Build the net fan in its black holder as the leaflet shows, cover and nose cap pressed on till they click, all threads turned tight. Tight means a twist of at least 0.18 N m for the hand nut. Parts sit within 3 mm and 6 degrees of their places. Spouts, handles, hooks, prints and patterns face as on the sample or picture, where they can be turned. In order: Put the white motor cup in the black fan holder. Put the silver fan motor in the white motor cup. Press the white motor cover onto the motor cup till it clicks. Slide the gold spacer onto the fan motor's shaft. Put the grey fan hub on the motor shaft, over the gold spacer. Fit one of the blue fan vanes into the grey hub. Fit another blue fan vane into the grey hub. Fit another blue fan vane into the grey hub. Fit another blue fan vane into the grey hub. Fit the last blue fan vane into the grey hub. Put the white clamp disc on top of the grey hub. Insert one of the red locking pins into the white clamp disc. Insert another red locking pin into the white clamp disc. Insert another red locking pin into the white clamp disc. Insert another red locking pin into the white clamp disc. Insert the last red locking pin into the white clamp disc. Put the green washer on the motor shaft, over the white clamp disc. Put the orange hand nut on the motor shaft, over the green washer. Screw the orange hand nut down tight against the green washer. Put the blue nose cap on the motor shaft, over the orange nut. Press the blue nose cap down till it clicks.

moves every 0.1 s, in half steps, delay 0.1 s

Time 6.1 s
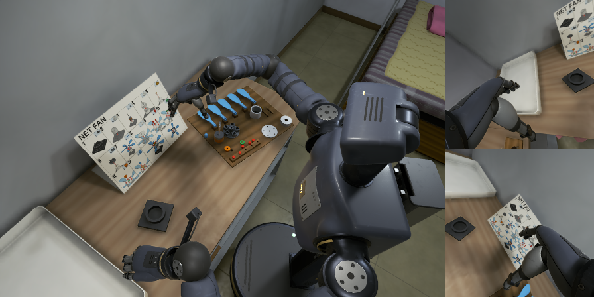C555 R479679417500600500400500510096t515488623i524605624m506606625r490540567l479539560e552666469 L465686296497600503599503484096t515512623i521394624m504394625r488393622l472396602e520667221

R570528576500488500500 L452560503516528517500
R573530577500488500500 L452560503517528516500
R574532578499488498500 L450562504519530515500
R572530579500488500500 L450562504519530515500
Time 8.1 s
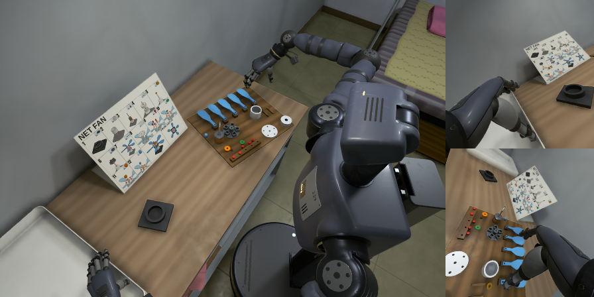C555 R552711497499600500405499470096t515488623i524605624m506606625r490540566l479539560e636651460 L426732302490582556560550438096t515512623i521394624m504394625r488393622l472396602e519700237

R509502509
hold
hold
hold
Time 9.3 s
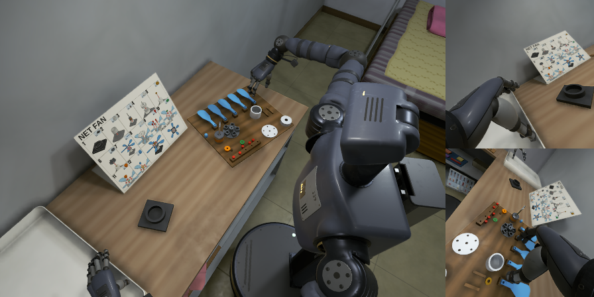C555 R554724498500600500422500437073t515503624i524590625m506592625r490540566l479539560e628657466 L426732302490582556560550438096t515512623i521394624m504394625r487393622l472396602e519700237

R501536502500462500500i500502500l500500501
R500538500500464500500r500500501l500500501
R502536499500464500500
R502536499500464500500
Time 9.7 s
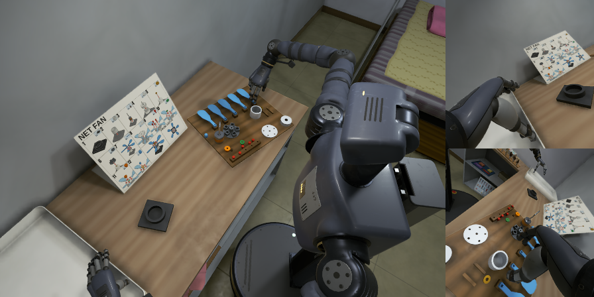C555 R554732499500600500442500418073t515503624i524590626m506591625r490540566l479539560e620659470 L426732302490582556560550438096t515512623i521394624m504394625r487393622l472396602e519700237

R500536500502464499500
R500536500502464499500
R501536502500464500500
R503538501500464500500
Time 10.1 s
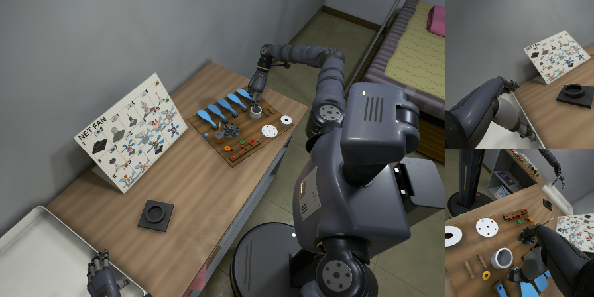C555 R554739499500600500463500407073t515503624i524590626m506591625r490540566l479539560e611660473 L426732302490582556560550438096t515512623i521394624m504394625r487393622l472396602e519700237

R502542499500464500500
R502544499500468500500
R500540500500480500500
R500534500502492499500
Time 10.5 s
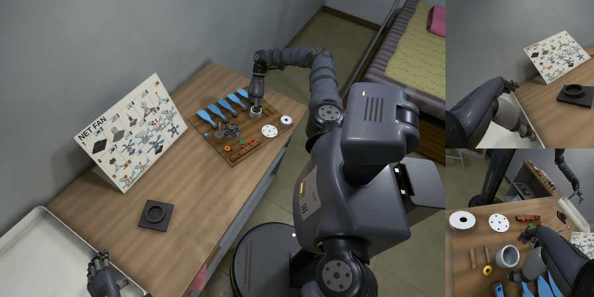C555 R555747499500600500488500401073t515503624i524590626m506591625r490540566l479539560e601661476 L426732302490582556560550438096t515512623i521394624m504394625r487393622l472396602e519700237

R500520500
R501506502500500500500
hold
R502500499
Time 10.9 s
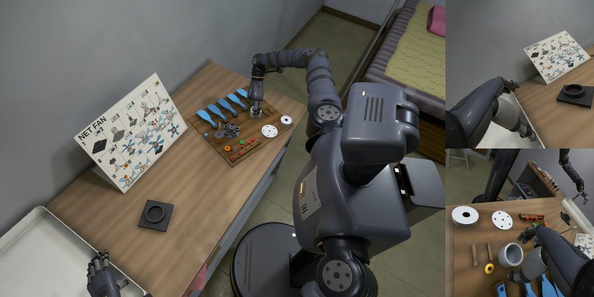C555 R555752499500600500492500400073t515503624i524590626m506591625r490540566l479539560e597662476 L426732302490582556560550438096t515512623i521394624m504394625r487393622l472396602e519700237

hold
hold
R499514498
R499526498
R501528497
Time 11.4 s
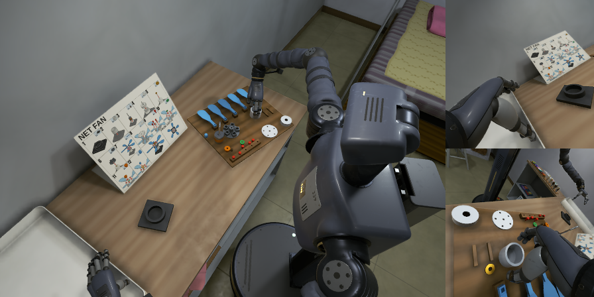C555 R555753499500600500492500400073t515503624i524590626m506591625r490540566l479539560e596662476 L426732302490582556560550438096t515512623i521394624m504394625r487393622l472396602e519700237

R499522498
R502514499
hold
hold
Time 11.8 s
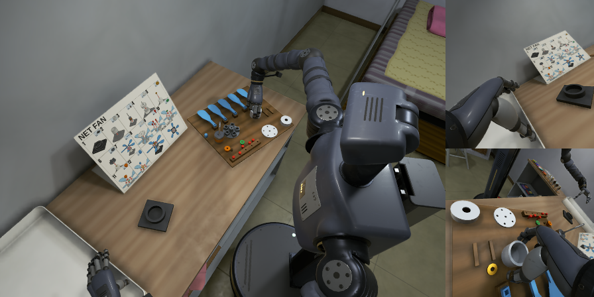C555 R555758498500600500492500400073t515503624i524590626m506591625r490540566l479539560e593663476 L426732302490582556560550438096t515512623i521394624m504394625r487393622l472396602e519700237

hold
Rt500505500i500496500m500495500
hold
Rt500505500i500496500m500495500
Rt500504500i500495500m500495500
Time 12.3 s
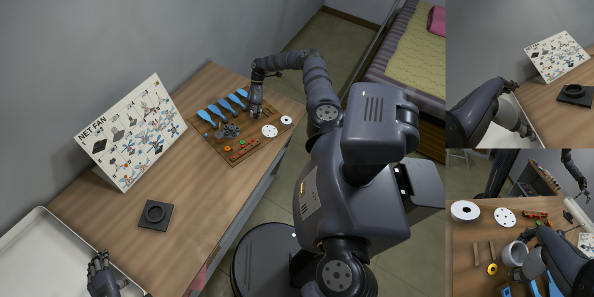C555 R555758498500600500492500400066t515506624i524587626m506587625r490540566l479539560e593663476 L426732302490582556560550438096t515512623i521394624m504394625r488393622l472396602e519700237

Rt500504500m500495500
Rt500504500i500495500m500495500
Rt500504500i500495500m500495500
Rt500504500i500495500m500495500
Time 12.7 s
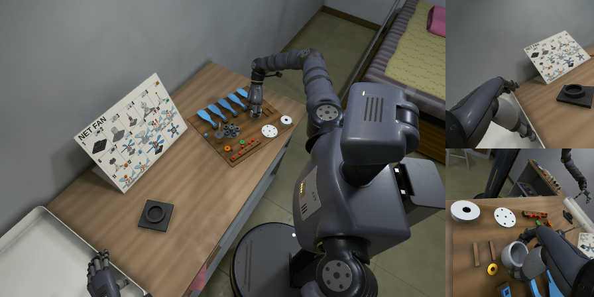C555 R555758498500600500492500400055t515511624i524581626m506580625r490540566l479539560e593663476 L426732302490582556560550438096t515512623i521394624m504394625r488393622l472396602e519700237

Rt500499500i500495500m500495500
Rt500505500i500498500m500498500
Rt500515498i499496499m500496498r500500497l500500498
Rt501524497i499492499m500493498l501500497
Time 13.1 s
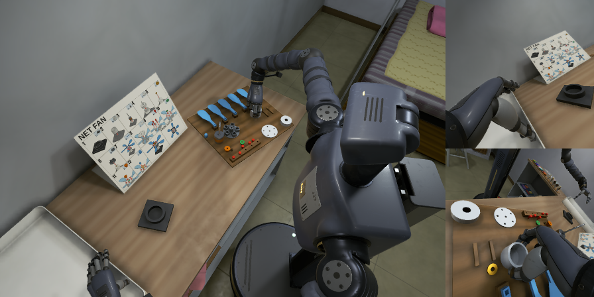C555 R555758498500600500492500400052t515511625i524578626m506578626r490540566l479539560e593663476 L426732302490582556560550438096t515512623i521394624m504394625r488393622l472396602e519700237

Rt501522496i499490498m500491497r500500497
Rt502522496i499487498m500488497r500500497l501501497
Rr500500497
Rr500500497l500500498
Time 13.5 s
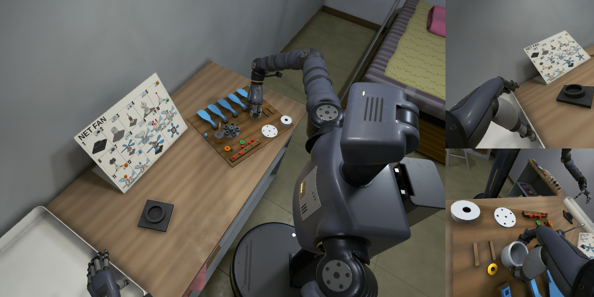C555 R555758498500600500492500400049t515514624i524579625m506578625r490540562l479540556e593663476 L426732302490582556560550438096t515512623i521394624m504394625r488393622l472396602e519700237

Rr500500497l500500498
R499490498
R499476498t501522496r500501498l500501498
R497458499
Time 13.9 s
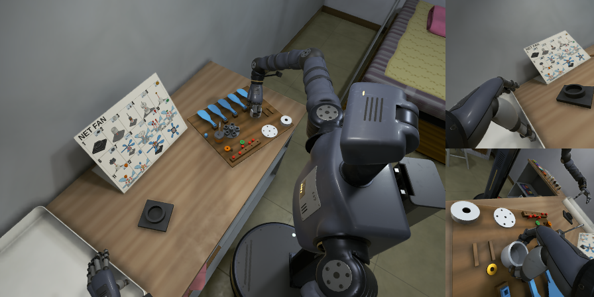C555 R555757498500600500492500400049t515514624i524579625m506578625r490540559l479540553e593663476 L426732302490582556560550438096t515512623i521394624m504394625r488393622l472396602e519700237

R497440499
R488422495r500501498l500501499
R475410491500502500500
R457410482500504500500
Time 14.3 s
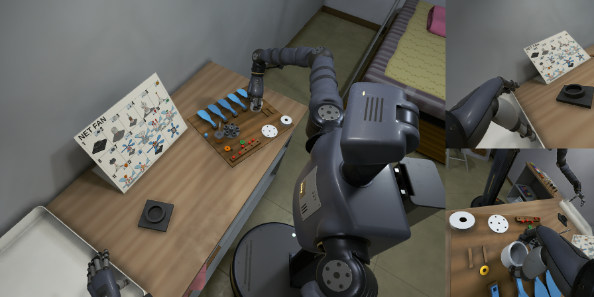C555 R553743498500600500492500400049t515514624i524579625m506578625r490541557l478541552e601661476 L426732302490582556560550437096t515512623i521394624m504394625r487393622l472396602e519700237

R436422473r499502499l500500499
R419440464500504500500 L500500500
R408462456
R403480450500504500500
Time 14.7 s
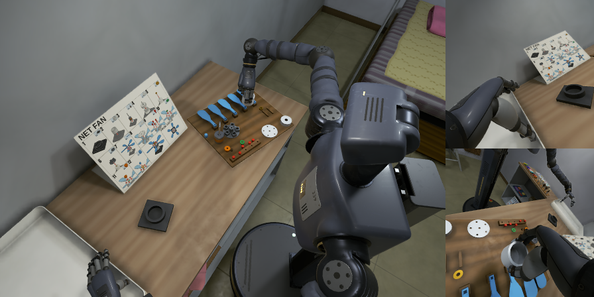C555 R541729493500600501489501401049t515514624i524579625m506578625r490543556l478542551e601660475 L426732302490582556560550438096t515512623i521394624m504394625r487393622l472396602e519700237

R403494445497504499500
R405502442498504501500
R410508437500504500500
R412508434500504500500e441498500
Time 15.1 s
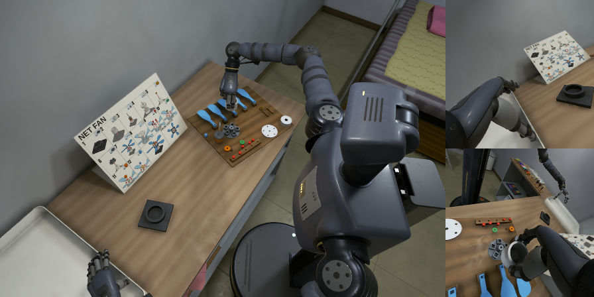C555 R518727480500600500486500401049t515514624i524579625m506578625r490543556l478542551e589661477 L426732302490582556560550438096t515512623i521394624m504394625r487393622l472396602e519700237

R415508430501504502500e438496499
R417506426501504502500e441494495
R421508424500504500500
R424506421498504501500
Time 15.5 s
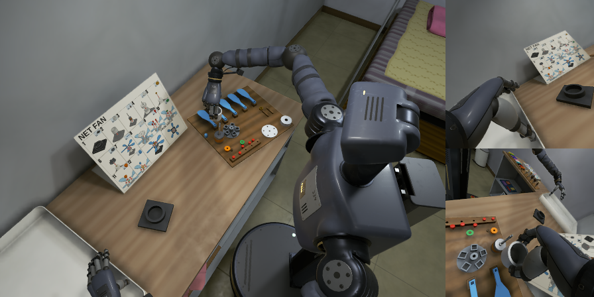C555 R502729467501600501484501401049t515514624i524579625m506578625r490543556l478542551e576660476 L426732302490582556560550438096t515512623i521394624m504394625r487393622l472396602e519700237

R426508417498504501500
R430508415501504502500
R435508412501504502500
R437506409499504503500e439498478
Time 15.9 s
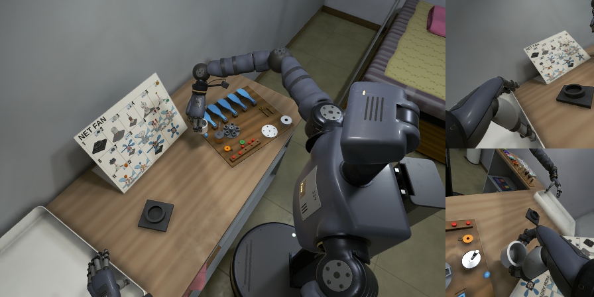C555 R486731449501600500481500402049t515514624i524579625m506577625r490543556l478542551e562661473 L426732302490582556560550437096t515512623i521394624m504394625r487393622l472396602e519700237

R439506408498504501500
R441506407500504500500
R446508404500504500500
R450510402501504502500
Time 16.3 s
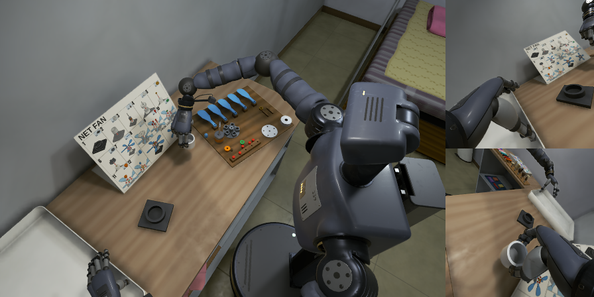C555 R473732430501600500478500402049t515514624i524579625m506577625r490543556l478542551e549662467 L426732302490582556560550438096t515512623i521394624m504394625r487393622l472396602e519700237

R452510401499504503500e443502462
R453508400498504501500e440496455
R455508399500504500500
R459510397500504500500
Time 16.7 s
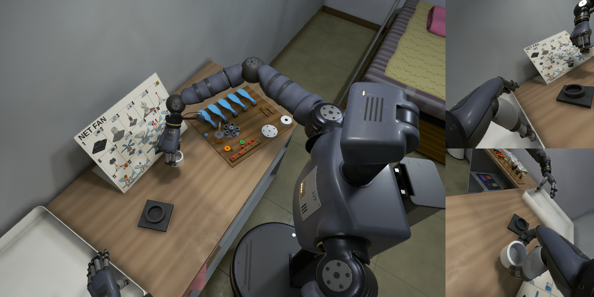C555 R462734409500600500475500403049t515514624i524579625m506577625r490543556l478542551e535663458 L426732302490582556560550437096t515512623i521394624m504394625r487393622l472396602e519700237

R461510398501504502500
R463510397499504503500e448502442
R465512396499504503500
R466516398500504500500
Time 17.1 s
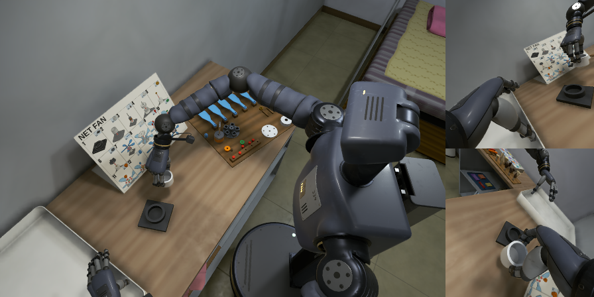C555 R453737384500600500472500404049t515514624i524579625m506577625r490543556l478542551e523664446 L426732302490582556560550438096t515512623i521394624m504394625r488393622l472396602e519700237

R467520400
R471530411500502500500e463518427
R476536429e472522435
R484540454e483526452
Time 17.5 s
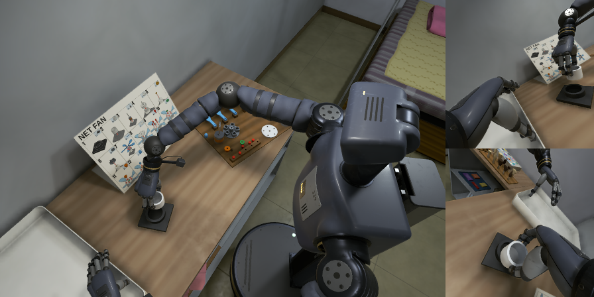C555 R446742364501600500470500405049t515514624i524579625m506577625r490543556l478542551e513667430 L426732302490582556560550438096t515512623i521394624m504394625r487393622l472396602e519700237

R492538477
R497526495
R500512500
hold
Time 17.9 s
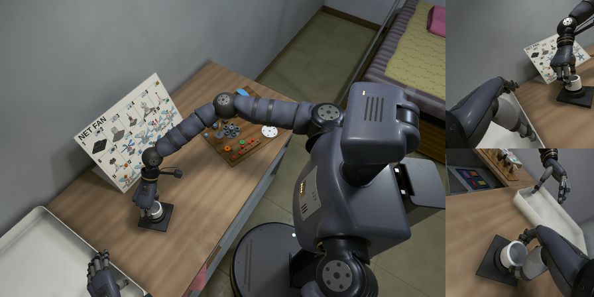C555 R445749359501600500470500405049t515514624i524579625m506577625r490543556l478542551e511673422 L426732302490582556560550438096t515512623i521394624m504394625r488393622l472396602e519700237

hold
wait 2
R498506501499500498500
R496510500498500496500
R497512499t503522496m500490498
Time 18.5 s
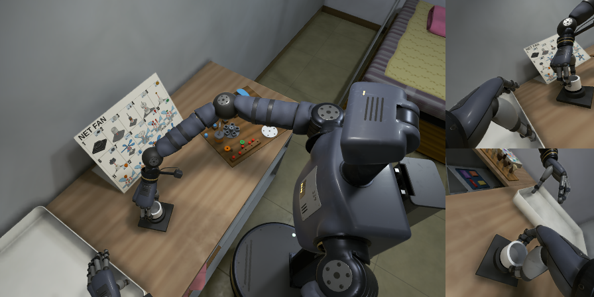C555 R444749359501600500470500405049t515514624i524579625m506577625r490543556l478542551e511673422 L426732302490582556560550438096t515512623i521394624m504394625r487393622l472396602e519700237

R499508498
R500506500
R500506500
R500506500
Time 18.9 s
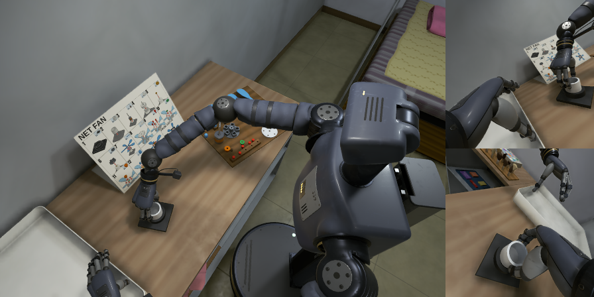C555 R444752359502600499470500405049t516514624i524579625m506576625r490543556l478542551e511675421 L426732302490582556560550438096t515512623i521394624m504394625r487393622l472396602e519700237

R502506499
R500504500
hold
hold
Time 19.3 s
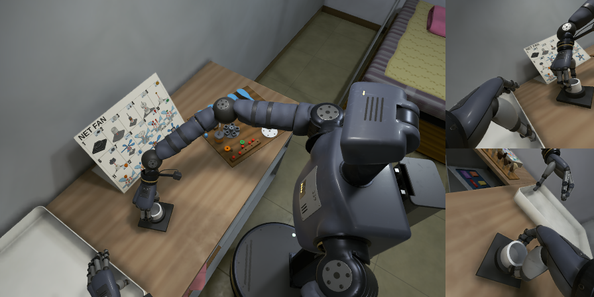C555 R444753359502600499470500405049t516514624i524579625m506576625r490543556l478542551e511676420 L426732302490582556560550438096t515512623i521394624m504394625r488393622l472396602e519700237

Rt500522496m500491498
R500500500
R501506502
R501514502499500498500
